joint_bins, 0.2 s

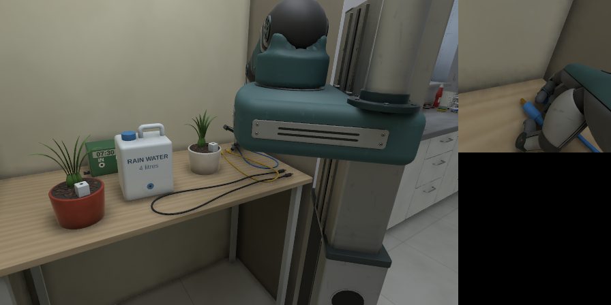R joints 77 100 42 -16 33, 261 -726 3, 40 -27 -88, -23 -96 19, 18, tips 17 24 106, 17 70 108, 6 43 74. Torso joints 827. Base. Camera 89 574 466, 14 -92 -35, -99 -17 4

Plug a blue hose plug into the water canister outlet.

128 129 126 129 128 31 128 130 128 128 126 128 128 128 128 128 128 128 128
